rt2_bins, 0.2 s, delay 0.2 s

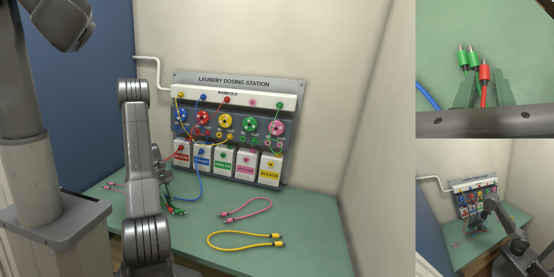R 409 132 56, -32 -54 -78, -86 51 -1, 23. Base. Camera -345 -300 663, 89 31 -35, 34 -94 4

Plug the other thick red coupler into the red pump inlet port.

0 127 126 122 133 128 126 201 128 128 128
